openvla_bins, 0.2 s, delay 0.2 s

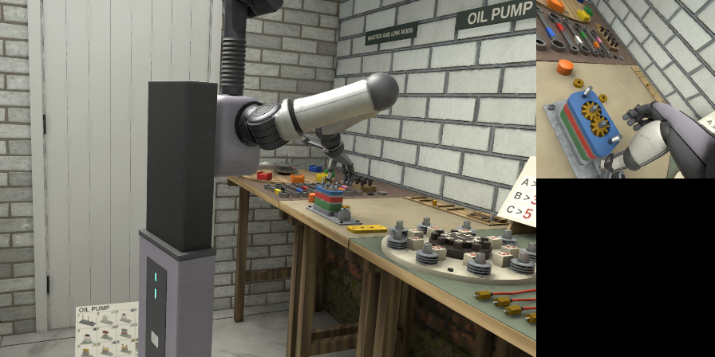R 224 13 1492, -11 97 23, 79 -5 60, 63, tips 13 1 105, 18 77 105, 3 77 105, -11 77 102. Base. Camera 1203, 6 -99 -16

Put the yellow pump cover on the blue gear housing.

134 135 115 131 100 124 201 128 128 128 128 128 128 128 128 128 128 128 128 128 128 128
